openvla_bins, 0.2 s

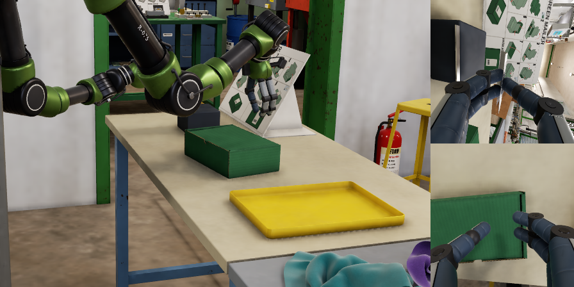R 122 -93 1928, 9 94 33, 50 24 -83, 29, tips 0 -24 146, 12 22 147, -12 22 147. L -137 -196 2263, 83 17 53, 29 -94 -16, 0, tips 0 7 145, 12 -5 147, -12 -7 146. Base. Camera 1384, 3 -96 -26

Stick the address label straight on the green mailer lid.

128 128 128 128 128 128 34 128 132 126 128 125 127 128 125 127 139 133 96 123 121 138 0 128 128 128 128 128 128 128 128 128 128 128 128
